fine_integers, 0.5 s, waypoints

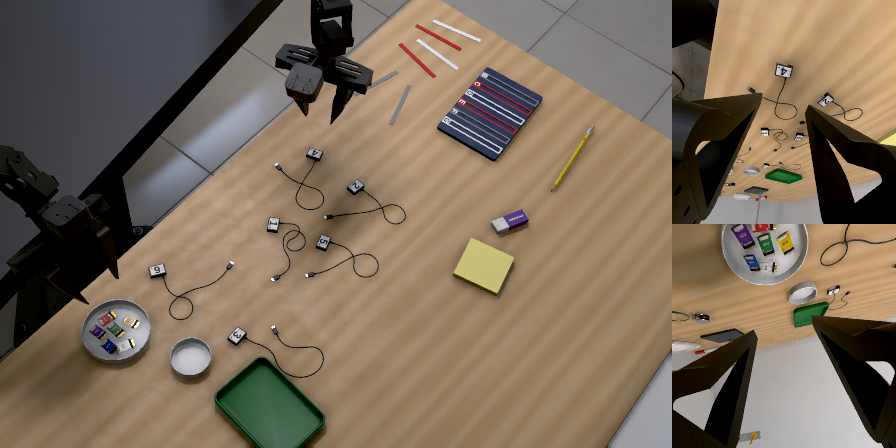R 343 -291 123, 71 -12 -69, 17 99 1, 53. L 434 154 105, 8 -20 -98, 99 15 5, 42. Camera 875 -709 1279, -22 50 -84, 86 51 7
34302,-29123,12291,1976,23271,-759,5296,43357,15434,10465,19224,22297,-1478,4233

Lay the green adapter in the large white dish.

34247,-29020,12515,1980,23349,-750,5296,43359,15435,10465,19217,22311,-1495,4222
